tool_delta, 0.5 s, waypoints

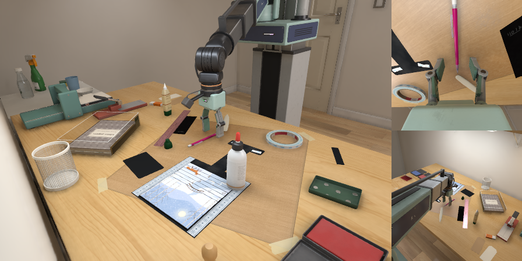R 37 358 724, 1 100 0, -63 1 78, 55. Camera 382, -2 44 90, 100 5 0

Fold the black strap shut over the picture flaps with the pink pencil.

R500500510500500500500
